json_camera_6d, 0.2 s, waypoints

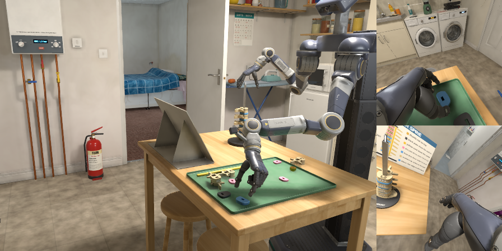R 378 -243 1938, -1 97 25, -100 0 -5, 96, tips 15 -12 123, 21 106 124, 4 106 125, -13 107 122, -28 104 102. L 196 220 1085, -43 90 0, -47 -22 85, 40, tips 15 -9 124, 15 -85 125, 6 -43 75, -10 -40 66, -21 -39 60. Base. Camera 1275, 1 -97 -25
{"right": {"position": [0.378, -0.243, 1.938], "rotation": [0.046, 0.245, -0.968, -0.999, 0.001, -0.048], "gripper": 0.096, "thumb": [0.015, -0.012, 0.123], "index": [0.021, 0.106, 0.124], "middle": [0.004, 0.106, 0.125], "ring": [-0.013, 0.107, 0.122], "little": [-0.028, 0.104, 0.102]}, "left": {"position": [0.196, 0.220, 1.085], "rotation": [-0.771, -0.368, -0.519, -0.471, -0.220, 0.855], "gripper": 0.040, "thumb": [0.015, -0.009, 0.124], "index": [0.015, -0.085, 0.125], "middle": [0.006, -0.043, 0.075], "ring": [-0.010, -0.040, 0.066], "little": [-0.021, -0.039, 0.060]}, "base": [0.000, 0.000, 0.000]}

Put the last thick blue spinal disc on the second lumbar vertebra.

{"right": {"position": [0.377, -0.243, 1.938], "rotation": [0.046, 0.246, -0.968, -0.999, 0.000, -0.048], "gripper": 0.096, "thumb": [0.015, -0.012, 0.123], "index": [0.021, 0.106, 0.124], "middle": [0.004, 0.106, 0.125], "ring": [-0.013, 0.107, 0.122], "little": [-0.028, 0.104, 0.102]}, "left": {"position": [0.196, 0.240, 1.090], "rotation": [-0.772, -0.367, -0.519, -0.474, -0.212, 0.854], "gripper": 0.040, "thumb": [0.015, -0.009, 0.124], "index": [0.015, -0.085, 0.125], "middle": [0.006, -0.044, 0.074], "ring": [-0.010, -0.040, 0.067], "little": [-0.021, -0.038, 0.060]}, "base": [0.000, 0.000, 0.000]}
